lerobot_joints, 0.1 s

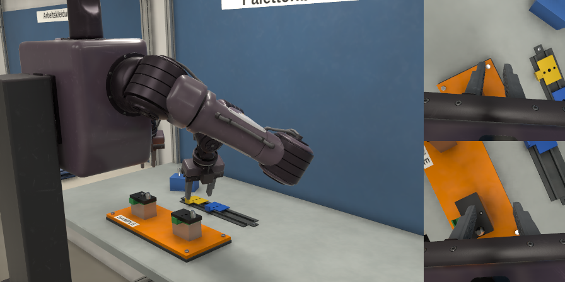R joints 53 28 -71 112 -72 -31 -94, 389 51 141, 15 42 -90, 94 -34 0, 55. L joints 110 62 -128 119 -77 -22 25, 424 360 161, 19 32 -93, 87 -50 0, 26. Torso joints 849. Base. Camera -430 -940 605, 64 73 -23, 74 -67 -3
{"right_j1.pos": 52.9, "right_j2.pos": 28.4, "right_j3.pos": -70.8, "right_j4.pos": 112.4, "right_j5.pos": -72.0, "right_j6.pos": -31.4, "right_j7.pos": -94.3, "right_grip.pos": 50, "left_j1.pos": 109.6, "left_j2.pos": 62.1, "left_j3.pos": -127.9, "left_j4.pos": 119.0, "left_j5.pos": -77.0, "left_j6.pos": -21.9, "left_j7.pos": 25.5, "left_grip.pos": 24, "t1.pos": 849.4, "forward.pos": 0.0, "left.pos": 0.0, "turn_left.pos": 0.0}

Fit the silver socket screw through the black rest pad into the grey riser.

{"right_j1.pos": 52.8, "right_j2.pos": 28.9, "right_j3.pos": -70.7, "right_j4.pos": 112.8, "right_j5.pos": -71.9, "right_j6.pos": -31.3, "right_j7.pos": -94.4, "right_grip.pos": 50, "left_j1.pos": 109.7, "left_j2.pos": 61.8, "left_j3.pos": -127.9, "left_j4.pos": 119.4, "left_j5.pos": -77.3, "left_j6.pos": -21.9, "left_j7.pos": 26.1, "left_grip.pos": 24, "t1.pos": 849.4, "forward.pos": 5.8, "left.pos": 25.4, "turn_left.pos": -3.5}
